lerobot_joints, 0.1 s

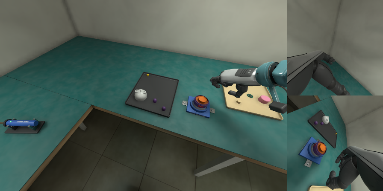R joints 95 70 -75 120 71 -57 -5, 557 -269 84, 30 -20 -93, 61 79 2, 18, tips 17 24 106, 17 70 108, 6 44 74. L joints 153 42 -84 117 74 -98 144, 530 153 432, 69 -45 -56, -57 -82 -4, 96, tips 15 12 123, 21 -106 124, 4 -106 125. Torso joints 158. Base. Camera 215 8 406, 66 7 -75, 10 -99 0
{"right_j1.pos": 95.3, "right_j2.pos": 70.0, "right_j3.pos": -74.6, "right_j4.pos": 120.5, "right_j5.pos": 71.5, "right_j6.pos": -57.2, "right_j7.pos": -4.6, "right_grip.pos": 18, "right_thumb_x.pos": 16.9, "right_thumb_y.pos": 24.0, "right_thumb_z.pos": 106.2, "right_index_x.pos": 17.1, "right_index_y.pos": 69.7, "right_index_z.pos": 107.7, "right_middle_x.pos": 6.2, "right_middle_y.pos": 43.6, "right_middle_z.pos": 74.5, "left_j1.pos": 153.0, "left_j2.pos": 41.8, "left_j3.pos": -84.1, "left_j4.pos": 116.6, "left_j5.pos": 73.9, "left_j6.pos": -97.9, "left_j7.pos": 143.5, "left_grip.pos": 100, "left_thumb_x.pos": 15.1, "left_thumb_y.pos": 11.9, "left_thumb_z.pos": 123.1, "left_index_x.pos": 21.2, "left_index_y.pos": -105.7, "left_index_z.pos": 124.2, "left_middle_x.pos": 4.1, "left_middle_y.pos": -106.2, "left_middle_z.pos": 125.3, "t1.pos": 158.1, "forward.pos": 0.0, "left.pos": 0.0, "turn_left.pos": 0.0}

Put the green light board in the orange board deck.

{"right_j1.pos": 95.6, "right_j2.pos": 70.1, "right_j3.pos": -75.2, "right_j4.pos": 120.0, "right_j5.pos": 67.0, "right_j6.pos": -59.6, "right_j7.pos": 5.4, "right_grip.pos": 17, "right_thumb_x.pos": 16.9, "right_thumb_y.pos": 23.9, "right_thumb_z.pos": 106.5, "right_index_x.pos": 17.1, "right_index_y.pos": 70.2, "right_index_z.pos": 107.0, "right_middle_x.pos": 6.2, "right_middle_y.pos": 43.7, "right_middle_z.pos": 74.3, "left_j1.pos": 153.0, "left_j2.pos": 41.8, "left_j3.pos": -84.1, "left_j4.pos": 116.6, "left_j5.pos": 73.9, "left_j6.pos": -98.0, "left_j7.pos": 143.5, "left_grip.pos": 100, "left_thumb_x.pos": 15.1, "left_thumb_y.pos": 11.9, "left_thumb_z.pos": 123.1, "left_index_x.pos": 21.2, "left_index_y.pos": -105.7, "left_index_z.pos": 124.2, "left_middle_x.pos": 4.1, "left_middle_y.pos": -106.2, "left_middle_z.pos": 125.3, "t1.pos": 158.0, "forward.pos": 0.0, "left.pos": 0.0, "turn_left.pos": 0.0}
